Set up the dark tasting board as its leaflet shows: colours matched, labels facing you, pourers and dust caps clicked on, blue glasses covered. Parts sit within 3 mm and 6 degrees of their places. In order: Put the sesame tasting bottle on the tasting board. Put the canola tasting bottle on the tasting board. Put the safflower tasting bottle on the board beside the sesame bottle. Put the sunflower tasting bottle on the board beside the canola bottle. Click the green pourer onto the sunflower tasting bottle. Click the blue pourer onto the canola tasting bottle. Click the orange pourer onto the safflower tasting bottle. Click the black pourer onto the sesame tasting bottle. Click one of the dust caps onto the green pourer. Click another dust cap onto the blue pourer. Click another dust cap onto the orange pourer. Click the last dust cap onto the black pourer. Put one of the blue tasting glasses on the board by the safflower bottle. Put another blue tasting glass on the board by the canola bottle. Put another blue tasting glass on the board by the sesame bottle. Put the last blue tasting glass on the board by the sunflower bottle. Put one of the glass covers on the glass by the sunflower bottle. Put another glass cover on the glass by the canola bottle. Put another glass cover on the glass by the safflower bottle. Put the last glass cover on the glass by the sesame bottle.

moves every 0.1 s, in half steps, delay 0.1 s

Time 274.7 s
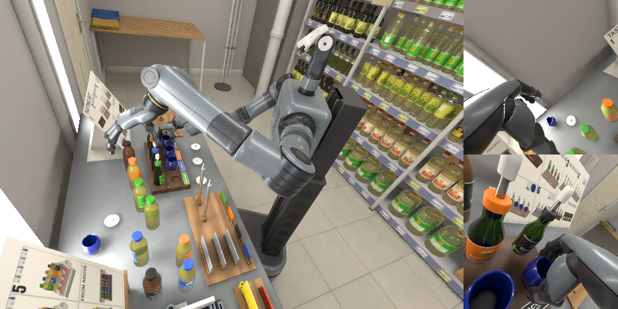C540 R445691483499600499413500549048t517514623i526579625m506578625r486542557e542659521 L446612378500600500596500529096t517513622i529394623m506393625r482393621e543581336

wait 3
Rt500508500i500496500m500497500
Rt500501500i500501500m500500501
Rt500499500m500501500
Rt500499500i500502500m500502500
Rt500498500i500502500m500502499
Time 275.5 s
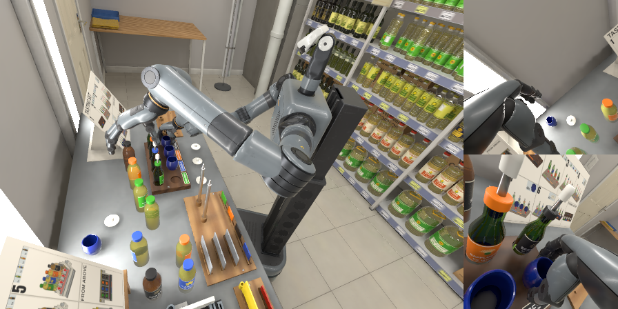C540 R445692483499600499413500549051t516512624i527580625m506579625r486542557e543659521 L446612378500600500596500529096t517513622i529394623m506393625r482393621e543581336

Rt500498500i500503500m500503500
Rt501496500i500504500m500505500r500499504
Rt501497500r500499505
Rr500499505
Rr500499505
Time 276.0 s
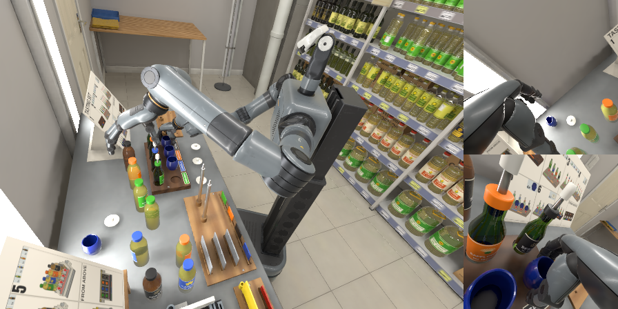C540 R445692483499600499413500549059t517508624i527584625m506584625r487541560e543659521 L446612378500600500596500529096t517513622i529394623m506393625r482393621e543581336

Rt500501500r500499505
hold
hold
Rr500500501
Lr501508501
Lr503537497
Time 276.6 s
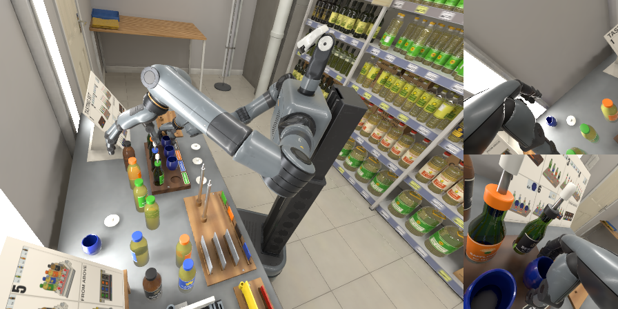C540 R445692483499600499413500549060t517509624i527585625m506585625r487540566e543659521 L446612378500600500596500529096t517513622i529394623m506393625r482393621e543581336

Lr505563472
Lr504556453
Lr502529451
hold
Lr500500490
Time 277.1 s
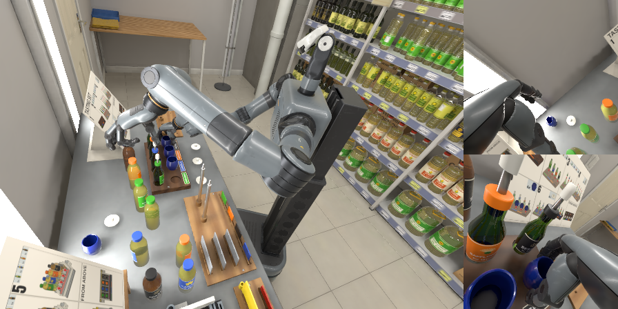C540 R445692483499600499413500549060t517509624i527585625m506585625r487540567e543659521 L446612378500600500596500529096t517513622i529394623m506393625r487460579e543581336

Lr500500496
L500492500
L500482500
L501462501
L501440501
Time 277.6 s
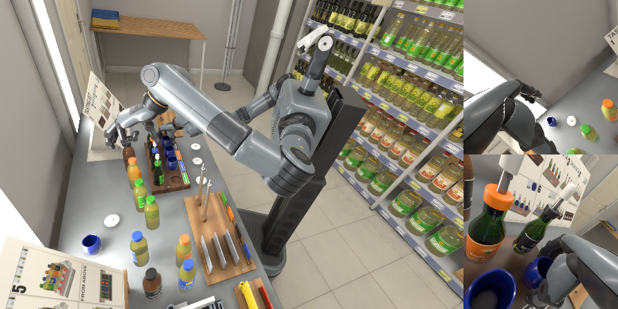C540 R445692483499600499413500549060t517509624i527585625m506585625r487540567e543659521 L446610378500600500596500529096t517513622i529394623m506393625r487460567e543581336

L501426499
L500422500
L501434501
L501454501
L500474500
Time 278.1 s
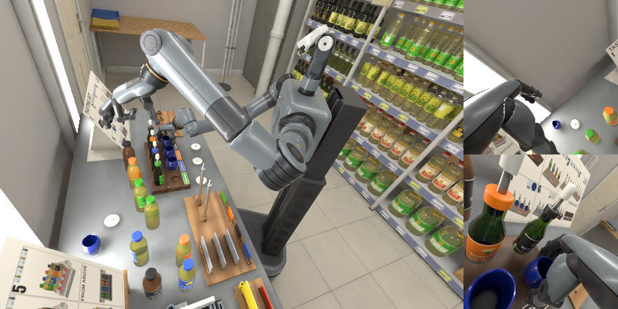C540 R445692483499600499413500549060t517509624i527585625m506585625r487540567e543659521 L446592378500600500596500529096t517513622i529394623m506393625r487460567e538580338

hold
hold
hold
hold
L500500503501500501500
L499500507504498501500
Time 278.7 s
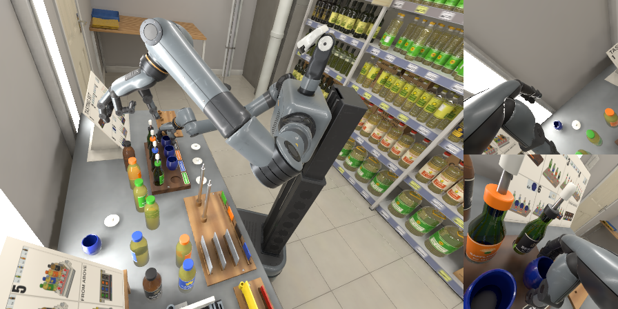C540 R445692483499600499413500549060t517509624i527585625m506585625r487540567e543659521 L446589378500600500596500529096t517513622i529394623m506393625r487460567e537579339

L496500510508496503500
L493500516513494507500
L493498521517492508500
L493496527523492508500e508496497
L492496531527490510500
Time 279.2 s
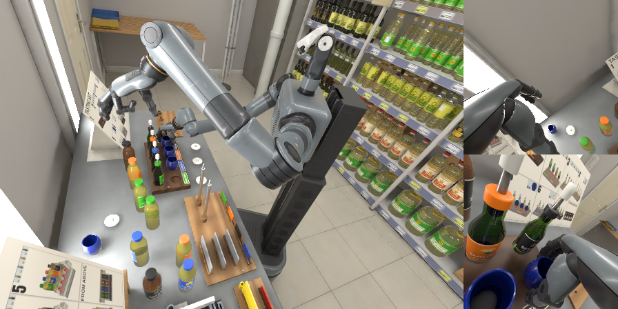C540 R445692483499600499413500549060t517509624i527585625m506585625r487540567e543659521 L445589382496599509594501533096t517513622i529394623m506393625r487460567e537580339

L490496535531488511500
L490496541535488510500
L490490544541486510500
L492488545545484508500e514496494
L495484548552482507500
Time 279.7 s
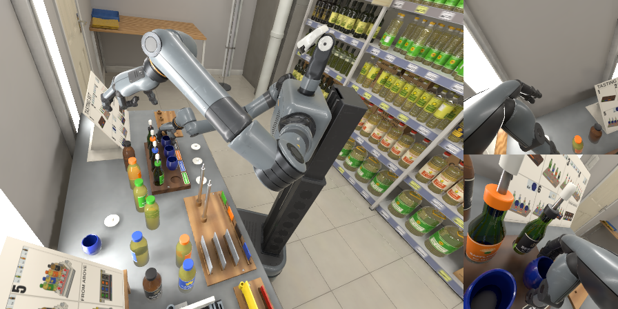C540 R445692483499600499413500549060t517509624i527585625m506585625r487540567e543659521 L441587394483589541589497545096t517513622i529394623m506393625r487460567e539580338

L495480551557480505500
L496478550562478503500
L497474548568478500500e517498494
L499470547572478495500e518498493
L499464541576478491500e517496494
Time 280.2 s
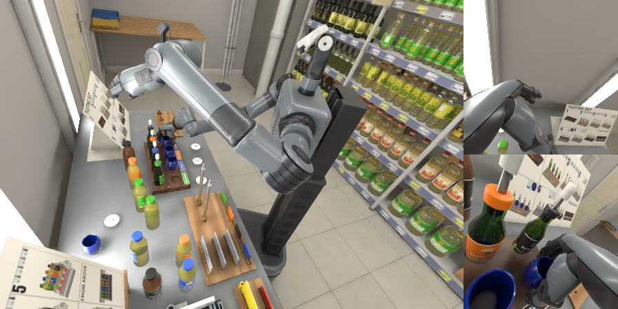C540 R445693483499600499413500549060t517509624i527585625m506585625r487540567e543659521 L439580409468554578579470553096t517513622i529394623m506393625r487460567e543580336

L500462537581476487500
L503462531583476484500
L504466524586476478500
L506470520588478474500
L506476514590478471500
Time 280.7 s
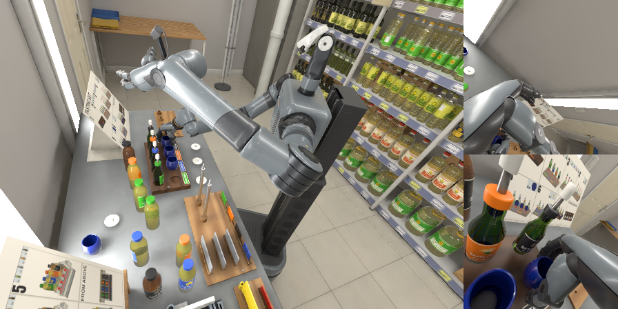C540 R445692483499600499413500549060t517509624i527585625m506585625r487540567e543659521 L439569417453498588564430532096t517513622i529394623m506393625r487460567e546579335

L507482510592480467500
L507488504593482463500
L508494500593484460500
L510500493595484459500
L508502489599486457500
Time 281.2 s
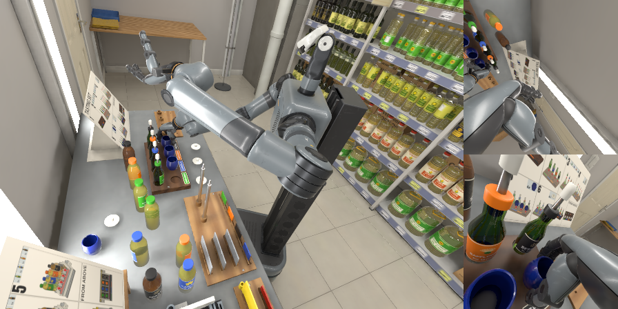C540 R445692483499600499413500549060t517509624i527585625m506585625r487540567e543659521 L440563418430452553536412469096t517513622i529394623m506393625r487460567e551578334

L506498480607486457500
L501484465617484461500
L494458441627478468500
L486434412630472480500
L480432384622466488500
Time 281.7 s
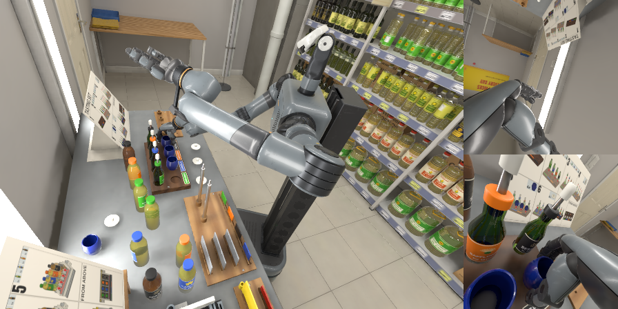C540 R445692483499600499413500549060t517509624i527585625m506585625r487540567e543659521 L440557404409464481526486404096t517513622i529394623m506393625r487460567e557575334

L483444367613460494500
L490466360607454494500
L501494363600450493500
L511520370592448490500
L518540385582452486500
